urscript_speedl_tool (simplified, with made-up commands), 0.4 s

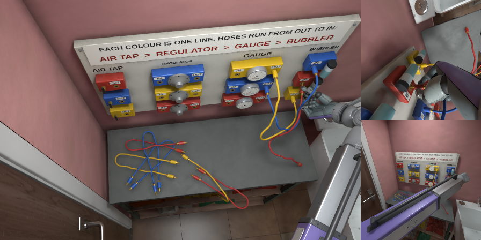R 418 943 516, -64 0 77, 0 100 0, 0, tips 13 40 122, 16 64 123, 6 33 70, -8 28 64, -17 31 56. Base. Camera 1277, 0 92 40, 100 0 0

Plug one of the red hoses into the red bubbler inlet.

speedl(in_tool([0.010, -0.005, 0.000, 0.00, 0.00, 0.00]), a=5)
rq_move(253)
set_thumb([0.001, 0.013, -0.006])
set_index([0.002, -0.013, -0.005])
set_middle([0.000, 0.000, 0.000])
set_ring([0.000, 0.000, 0.000])
set_little([0.000, 0.000, 0.000])
set_base([0.000, 0.000, 0.000])
